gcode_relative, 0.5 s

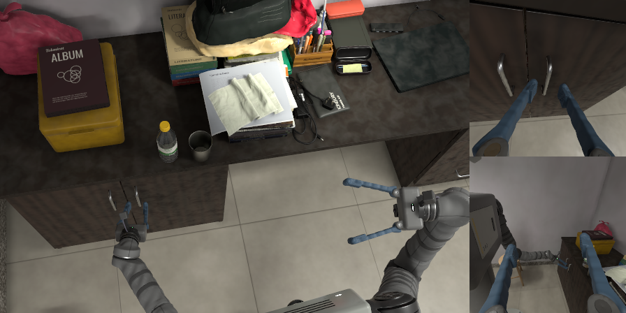R 300 -227 1227, 20 98 -7, 96 -18 23, 124. L 651 301 618, 83 -20 -53, -23 -97 0, 43. Camera -16 195 2355, 41 -15 -90, -23 -97 5

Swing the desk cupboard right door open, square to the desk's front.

T2 G91 G1 X29.7 Y-5.7 Z-20.3
